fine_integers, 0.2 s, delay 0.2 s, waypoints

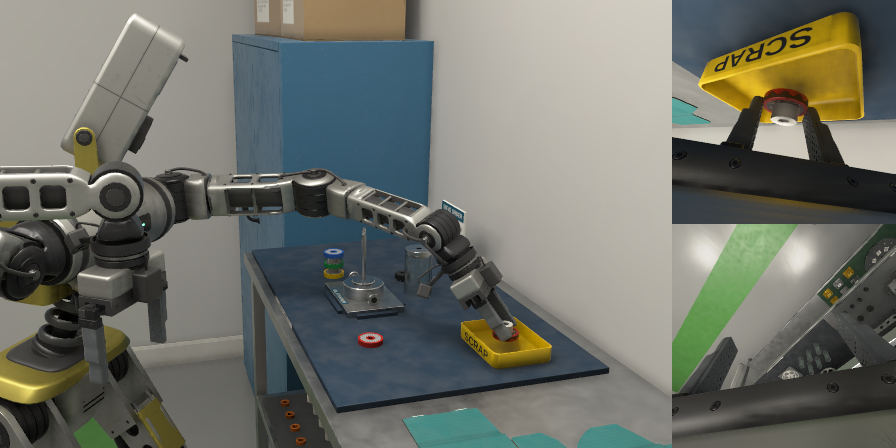R 339 -319 1036, 0 0 -100, 0 100 0, 110. L 737 205 915, 62 -1 -79, 3 100 1, 44. Base. Camera 874 -999 1440, -34 90 -28, 93 36 0
33894,-31851,103585,-1,31415,5,11000,73720,20463,91482,352,24760,-6,4403,0,0,0

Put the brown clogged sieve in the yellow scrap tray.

33997,-31949,103595,-3,31414,5,11000,73720,20463,89282,258,24759,-5,3413,0,-1,-4
